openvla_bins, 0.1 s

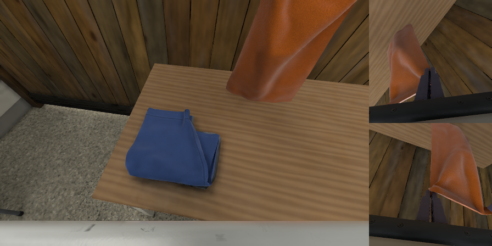R 393 -295 295, -4 -31 95, -100 4 -2, 5. L 175 -330 318, 28 -9 96, -63 -77 12, 3. Base. Head 0 55. Camera 1314, 0 -58 -81

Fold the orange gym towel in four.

130 128 125 130 128 128 6 129 128 124 128 128 128 5 128 128 128 128 128
